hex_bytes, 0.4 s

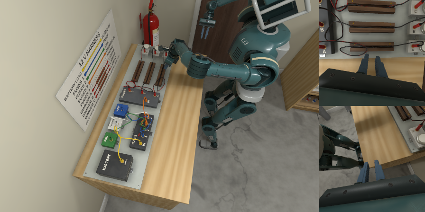R 332 873 1139, -17 78 -60, -95 2 30, 17. L 55 889 864, -28 95 15, 43 -1 90, 20. Base. Camera 1019, 1 85 53, 100 -1 0

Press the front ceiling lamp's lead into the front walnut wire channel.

800800800800800800D8280272AA16830477721D26800800800
